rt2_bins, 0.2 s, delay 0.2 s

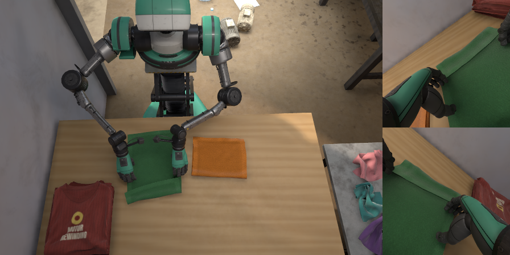R 603 -186 832, 0 8 -100, 99 12 1, 59, tips 15 10 125, 21 84 125, 4 84 125, -13 85 122, -28 87 109. L 580 24 830, 0 -9 -100, -100 -10 1, 59, tips 14 -10 124, 21 -84 125, 4 -84 125, -13 -85 121, -28 -87 109. Base. Camera 955 96 2176, -40 1 -92, 2 100 0

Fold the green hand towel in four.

0 128 128 128 128 128 128 98 128 128 128 128 128 128 128 128 128 128 128 128 128 128 128 128 128 128 128 128 128 98 128 128 128 128 128 128 128 128 128 128 128 128 128 128 128 128 128 128
